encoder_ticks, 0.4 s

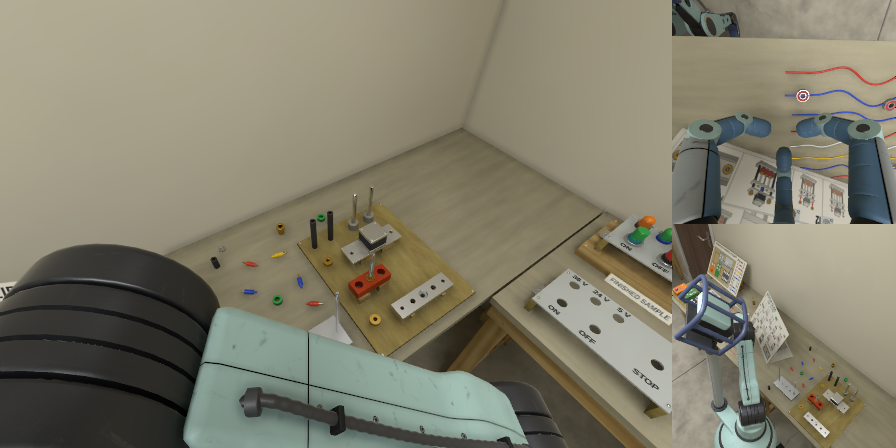R joints -61 41 88 -10 49 6, 261 491 75, 0 -2 -100, 48 88 -1, 31, tips 0 -24 133, 20 12 133, -20 12 133. Torso joints 278. Base. Camera 38 167 696, 56 -37 -74, -55 -84 0
1358,2514,3047,1937,2601,2113,31,0,-24,133,20,12,133,-20,12,133,278,0,0,2048

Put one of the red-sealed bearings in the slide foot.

1342,2579,2990,1936,2592,2144,32,0,-24,133,20,12,132,-20,12,132,278,0,0,2048
